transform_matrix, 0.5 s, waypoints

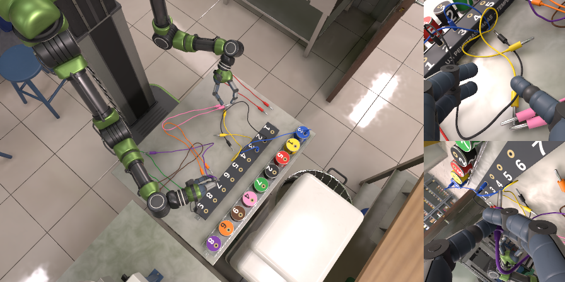R 698 -166 205, 11 79 -60, -64 -41 -65, 0, tips 0 -6 143, 12 -3 142, -12 14 148. L 494 177 108, 68 -51 -53, -73 -56 -39, 36, tips 0 27 145, 12 -26 146, -12 -26 147. Base. Camera 855 -362 1369, -21 26 -94, 76 65 1
right matrix: 0.763 -0.637 0.111 0.698 -0.456 -0.409 0.790 -0.166 -0.458 -0.654 -0.602 0.205; gripper: 0.000; thumb: 0.000 -0.006 0.143; index: 0.012 -0.003 0.142; middle: -0.012 0.014 0.148
left matrix: 0.103 -0.730 0.676 0.494 -0.648 -0.565 -0.511 0.177 0.755 -0.385 -0.531 0.108; gripper: 0.036; thumb: 0.000 0.027 0.145; index: 0.012 -0.026 0.146; middle: -0.012 -0.026 0.147
base: 0.000 0.000 0.000

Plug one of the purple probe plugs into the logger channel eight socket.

right matrix: 0.404 -0.914 0.034 0.741 -0.722 -0.296 0.626 -0.209 -0.562 -0.277 -0.779 0.140; thumb: 0.000 0.012 0.132; index: 0.012 -0.012 0.137; middle: -0.012 -0.009 0.137
left matrix: 0.105 -0.736 0.669 0.495 -0.648 -0.561 -0.515 0.177 0.754 -0.379 -0.536 0.109; gripper: 0.035; thumb: 0.000 0.027 0.146; index: 0.012 -0.025 0.146
